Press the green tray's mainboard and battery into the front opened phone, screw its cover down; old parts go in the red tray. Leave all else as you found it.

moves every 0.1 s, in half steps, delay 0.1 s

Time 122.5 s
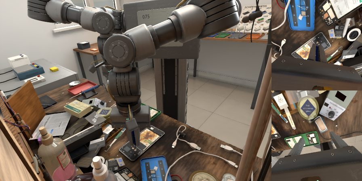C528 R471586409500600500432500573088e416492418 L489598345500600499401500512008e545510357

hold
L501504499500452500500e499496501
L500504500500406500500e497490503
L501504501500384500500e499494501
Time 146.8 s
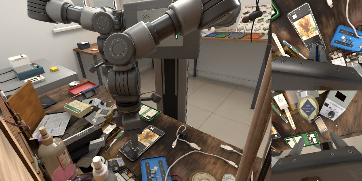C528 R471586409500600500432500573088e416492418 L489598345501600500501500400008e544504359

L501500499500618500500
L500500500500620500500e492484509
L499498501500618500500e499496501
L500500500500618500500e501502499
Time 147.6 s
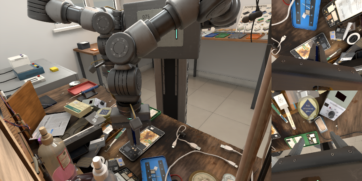C528 R471586409500600500432500573088e416492418 L489598345500600500402501522008e542499361

L500500500500618500500e501502499
L500500500500618500500e500500500
L500498500500618500500e499496501
L500500500500618500500e501502499
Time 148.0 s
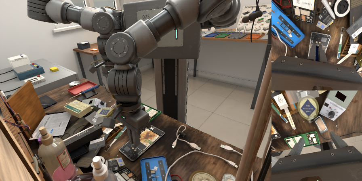C528 R471586409500600500432500573088e416492418 L489598345500600499443501582008e543499361

L500500500500618500500e501502499
L500500500500618500500e503496500
L500500500500618500500e503496500
L500500500500618500500e501502499
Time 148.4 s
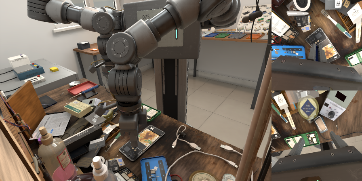C528 R471586409500600500432500573088e416492418 L489598345500600499523501597008e543498361

L500500500500618500500e501502499
L500500500500612500500e499498501
L501502501500572500500
L501504501501528499500
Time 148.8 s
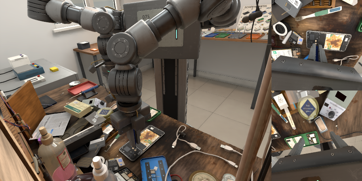C528 R471586409500600500432500573088e416492418 L489598345499600500585501552008e543498361

hold
hold
L500502500500492500500
L500504500500484500500
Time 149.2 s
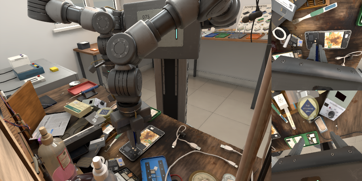C528 R471586409500600500432500573088e416492418 L489598345500600500588500547008e542498361

L500504500500478500500
L500504500500470500500
L500504500500440500500
L500504500500408500500
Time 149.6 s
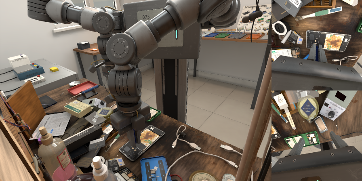C528 R471586409500600500432500573088e416492418 L489598345500600500573500569008e543500360

L500504500499392501500
L500504500499388501500
L500504500501386501500
L500504500501386501500
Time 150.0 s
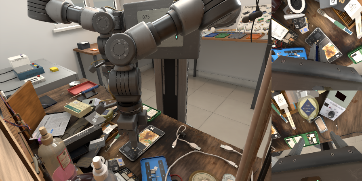C528 R471586409500600500432500573088e416492418 L489598345500600499514501599008e545504358

L500504500500388500500e501522496
L500504500500388500500e499514499
L500504500500388500500e496504502
L500504500500386500500e500502500
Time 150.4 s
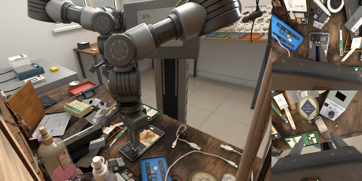C528 R471586409500600500432500573088e416492418 L489598345500600499440500580008e545508357

L500504500500386500500e500502500
L500504500500394500500e500502500
L500504500500430500500
hold
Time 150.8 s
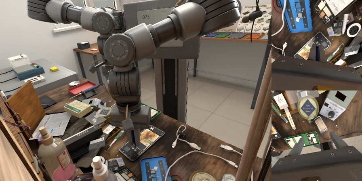C528 R471586409500600500432500573088e416492418 L489598345500600499402500517008e545508357

hold
hold
L500504500500452500500e500500500
L500504500500406500500e500500500
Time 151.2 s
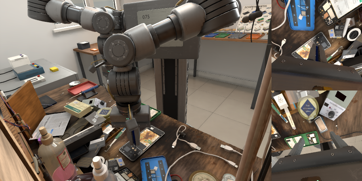C528 R471586409500600500432500573088e416492418 L489598345500600499400500510008e545508357

L501504499500382500500e496504502
L501504499500380500500e500502500
L501504499500380500500e500502500
L501504499500378500500e501506499
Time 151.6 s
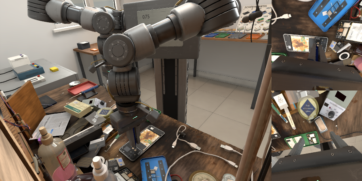C528 R471586409500600500432500573088e416492418 L489598345500600499424500435008e545508358

L500504500501378501500e501504499
L500504500500382500500e500500500
L500504500500382500500e500500500
L500504500501382499500e500500500
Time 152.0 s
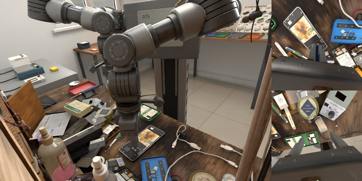C528 R471586409500600500432500573088e416492418 L489598345500600500499500400008e545508358

L500504500501380501500e501504499
L501504501500388500500e501506499
L501504501500428500500
L501504501501470501500
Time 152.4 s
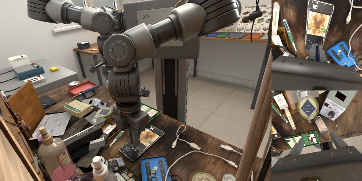C528 R471586409500600500432500573088e416492418 L489598345500600500573500431008e545509357

hold
hold
L500502500
L501498501
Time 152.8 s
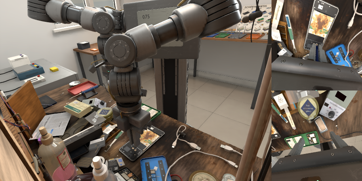C528 R471586409500600500432500573088e416492418 L489598345499600500575501434008e546509357

L503498506
L505498510
L503496508
L500494506500508500500
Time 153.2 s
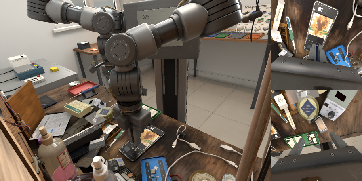C528 R471586409500600500432500573088e416492418 L489598346500600500575501434008e546509357

L499494504500548500500
L497498503500590500500e488474510
L497498500499614499500
L496498502499618499500
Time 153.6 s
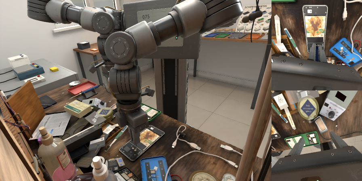C528 R471586409500600500432500573088e416492418 L489597347500600501541501409008e546506357

L497498503500618500500
L497500503500618500500e486470515
L497500500500620500500
L497500500500620500500e489480512
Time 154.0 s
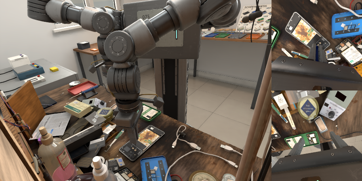C528 R471586409500600500432500573088e416492418 L488597347501600500458500409008e543500360

L497500503500618500500e496494504
L497498500500620500500e500502500
L497500500500618500500
L496500502500618500500e499498501
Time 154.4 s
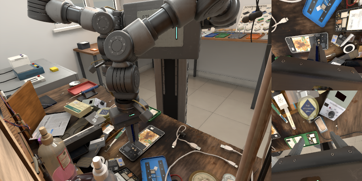C528 R471586409500600500432500573088e416492418 L488597347501600500404500471008e542498362

L496500504500620500500e501504499
L497500503500620500500e503506497
L497500500500618500500
L497498500500618500500e499496501
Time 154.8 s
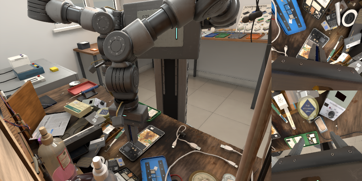C528 R471586409500600500432500573088e416492418 L487597348500600499415500553008e541498362

L496498502500618500500e501502499
L497500503500618500500e500508497
L496500502500620500500e500502500
L496500502500620500500e499498501
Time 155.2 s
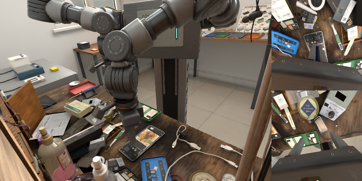C528 R471586409500600500432500573088e416492418 L486597348500600499483501598008e541498362

L496500502500620500500e499500501
L497500503500618500500e500502500
L497500503500620500500e500502500
L497498500500612500500
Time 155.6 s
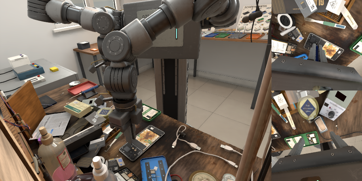C528 R471586409500600500432500573088e416492418 L486597348499600500562501578008e540498362

L497500500500572500500e493498505
L500500500500528500500
hold
hold
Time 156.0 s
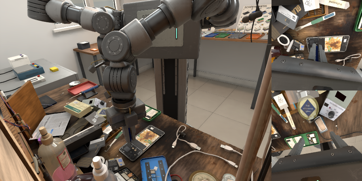C528 R471586409500600500432500573088e416492418 L485597348499600500589501545008e540498363

hold
hold
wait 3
L501502501
L501506501
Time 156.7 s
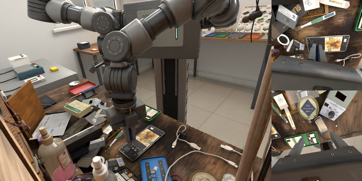C528 R471586409500600500432500573088e416492418 L485597348499600500589501545008e540498363

L500508500
L500508500
hold
hold
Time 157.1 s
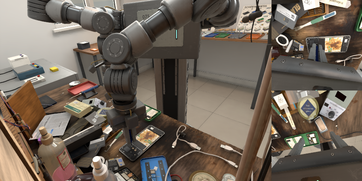C528 R471586409500600500432500573088e416492418 L485598348499600500589501545008e540498363

L500502500501492499500
L500504500501484499500
L500504500500480500500
L500504500500472500500
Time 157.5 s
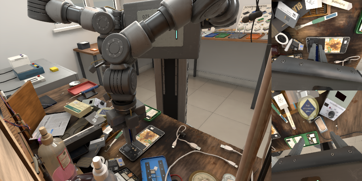C528 R471586409500600500432500573088e416492418 L485598348500600500586500551008e540499363

L500504500500440500500
L500504500500408500500
L500504500500394500500
L500504500500388500500
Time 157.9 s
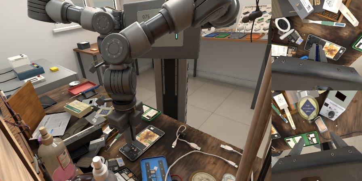C528 R471586409500600500432500573088e416492418 L485598348500600500553500585008e540502361

L500504500500386500500
L500504500500386500500
L500504500500388500500e505520494
L500504500499388501500e504514496
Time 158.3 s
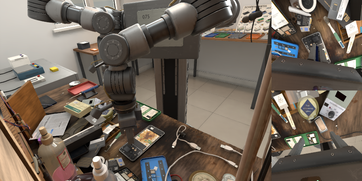C528 R471586409500600500432500573088e416492418 L485598348500600500477500597008e542508360

L500504500500390500500e501504499
L500504500500388500500e500500500
L500504500500388500500e500502500
L500504500500396500500e499498501
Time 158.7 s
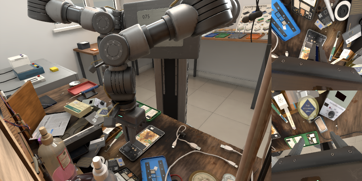C528 R471586409500600500432500573088e416492418 L485598348500600500414500552008e542509359

L500504500500432500500
hold
hold
hold
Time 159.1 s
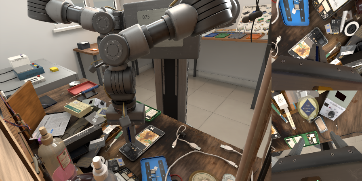C528 R471586409500600500432500573088e416492418 L485598348500600499401500515008e542508359

hold
hold
L500504500500452500500e496504502
L500504500500406500500e496506502
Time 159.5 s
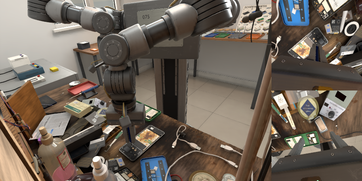C528 R471586409500600500432500573088e416492418 L485598348500600499401500512008e542508359

L500504500500382500500e500502500
L501504499500382500500e499500501
L501504499500380500500e500502500
L503504500501380499500e501504499
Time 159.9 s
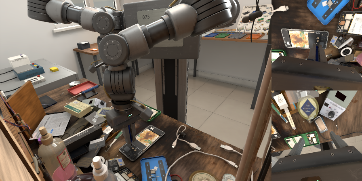C528 R471586409500600500432500573088e416492418 L485598348500600500423500436008e542508360

L501504501501382499500e501504499
L501506501500382500500e501504499
L500504500500380500500e500502500
L500504500501380499500e500502500
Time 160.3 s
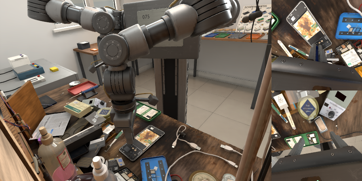C528 R471586409500600500432500573088e416492418 L485598348500600500506500400008e542509359

L500506500503380500500e501506499
L501506501500390500500e501504499
L501504501500426500500
hold
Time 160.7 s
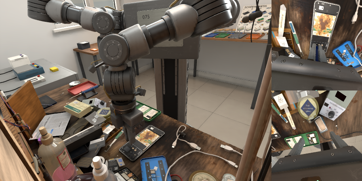C528 R471586409500600500432500573088e416492418 L485598348500600500569500427008e542509359

hold
hold
hold
hold
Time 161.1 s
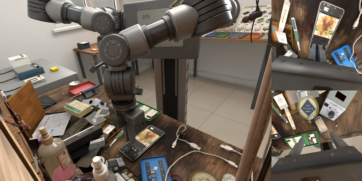C528 R471586409500600500432500573088e416492418 L485598348500600500573500431008e542509359

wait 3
L500500500
L500496500500506500500
L500496500500546500500e495480506
L500496500500590500500
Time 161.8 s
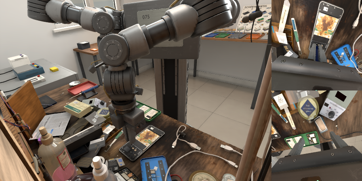C528 R471586409500600500432500573088e416492418 L485598348500600500570500428008e542509359

L500498500500614500500
L501500501500618500500
L500500500500618500500e491468513
L500500500500620500500
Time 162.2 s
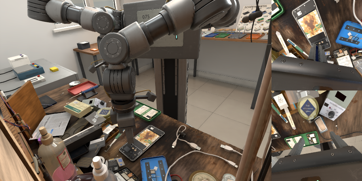C528 R471586409500600500432500573088e416492418 L485598348500600500498500400008e541503361

L500498500500618500500e496482507
L501498501500618500500e500498500
L501500501500618500500e503504497
L501502499500620500500e501502499
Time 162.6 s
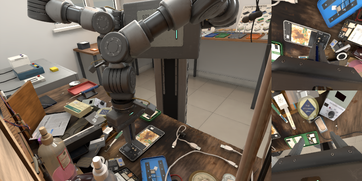C528 R471586409500600500432500573088e416492418 L485598349501600500424500435008e539499363

L500500500500618500500e503496500
L500498500500618500500e499496501
L500500500500618500500e500500500
L500500500500620500500e501502499
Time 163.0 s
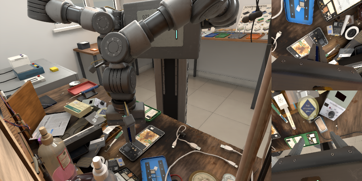C528 R471586409500600500432500573088e416492418 L485598348501600500401501514008e539499363

L500500500500618500500e504498498
L500500500500618500500e503496500
L500500500500618500500e504498498
L500500500500620500500e504498498
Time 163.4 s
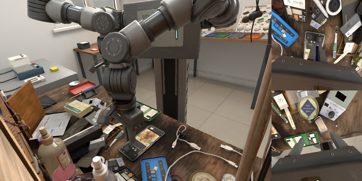C528 R471586409500600500432500573088e416492418 L485598348500600499444500583008e540499363

L500498500500618500500e500498500
L500500500500618500500e501502499
L500500500500618500500e501502499
L500500500500620500500e501502499
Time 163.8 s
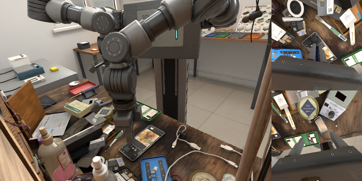C528 R471586409500600500432500573088e416492418 L485598348500600500525500597008e540499362

L500498500500620500500
L500500500500610500500e499498501
L500502500500572500500
L501506501
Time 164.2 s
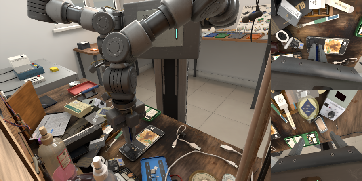C528 R471586409500600500432500573088e416492418 L485598348499600500587501550008e540498363

L500504500
L500502500500500500500
hold
hold
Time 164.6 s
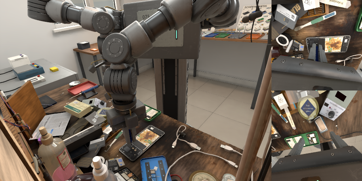C528 R471586409500600500432500573088e416492418 L485598348499600500589501545008e540499363

hold
L501502501500492500500
L501504501500484500500
L500504500500478500500
L500504500501470499500
